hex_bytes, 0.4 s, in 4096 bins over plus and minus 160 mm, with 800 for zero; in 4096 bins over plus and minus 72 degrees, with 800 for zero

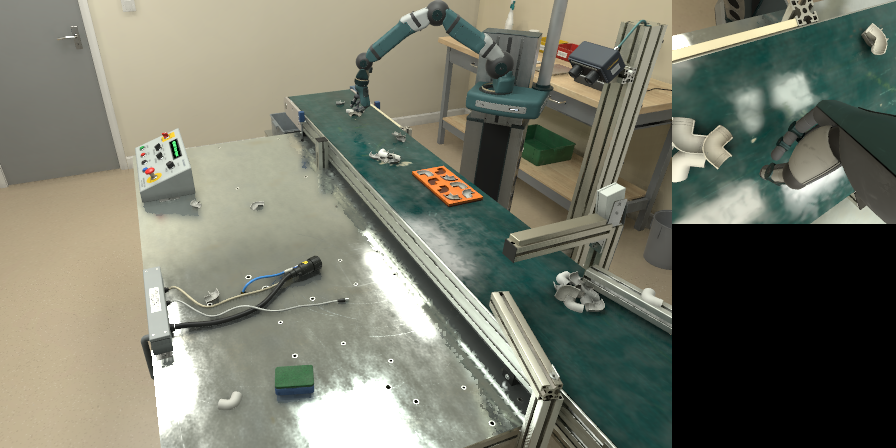R 82 814 2293, -51 74 44, 49 67 -55, 4, tips 19 23 125, 20 45 119, 5 40 64. Base. Camera 1774, 0 53 85, 100 0 0

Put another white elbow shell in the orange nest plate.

8756AC92F80583A847F3F800800800800800800800800800800800800
